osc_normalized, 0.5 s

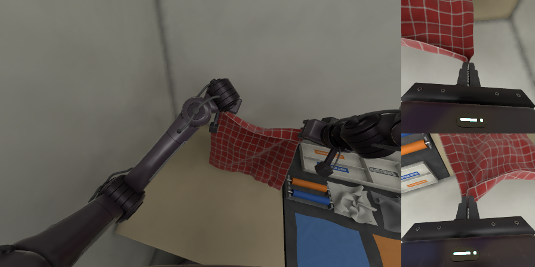R 478 -320 1193, 64 -3 -77, 31 92 22, 2. L 632 -79 1191, 70 -12 -71, 33 93 18, 2. Base. Head 0 49. Camera 145 -1 1590, 65 0 -76, 0 -100 0

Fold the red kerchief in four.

[-0.052, -0.007, 0.019, 0.001, -0.011, 0.000, 0.95, -0.052, -0.007, 0.027, 0.001, -0.011, 0.000, 0.95, -0.254, 0.070, -0.362, 0.000, 0.000]
